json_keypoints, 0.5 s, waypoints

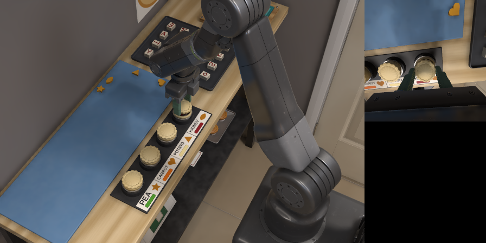R 472 -179 61, 0 0 -100, -5 -100 0, 47. Base. Camera 13 663 1226, 29 -54 -79, -88 -48 0
{"arm": {"points": [471.5, -178.9, 181.2, 473.1, -145.2, 61.3, 470.0, -212.0, 61.2]}, "base": [0.0, 0.0, 0.000]}

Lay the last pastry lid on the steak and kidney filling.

{"arm": {"points": [472.3, -179.5, 169.6, 474.1, -136.3, 49.7, 470.1, -222.0, 49.5]}}
